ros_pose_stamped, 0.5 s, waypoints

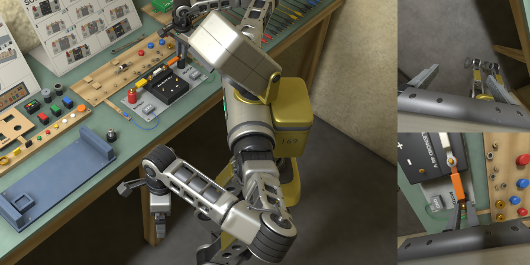R 216 -482 930, 0 0 -100, 70 -71 0, 15. L 293 312 1115, 0 0 -100, 0 -100 0, 110. Base. Camera 277 1031 2279, -6 -64 -76, -100 5 4
right_pose: {position: {x: 0.2164, y: -0.4819, z: 0.9299}, orientation: {x: -0.925, y: -0.379, z: -0.001, w: 0.001}}
right_gripper: {position: 0.0148}
left_pose: {position: {x: 0.2926, y: 0.3119, z: 1.1151}, orientation: {x: 1.000, y: 0.000, z: 0.000, w: 0.000}}
left_gripper: {position: 0.1100}
base: {forward: 0.0000, left: 0.0000, turn_left: 0.000}

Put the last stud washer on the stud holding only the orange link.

right_pose: {position: {x: 0.2166, y: -0.4819, z: 0.9296}, orientation: {x: -0.924, y: -0.383, z: -0.001, w: 0.001}}
right_gripper: {position: 0.0298}
left_pose: {position: {x: 0.2916, y: 0.3123, z: 1.1154}, orientation: {x: 1.000, y: 0.000, z: 0.000, w: 0.000}}
base: {forward: -0.0005, left: 0.0000, turn_left: 0.000}
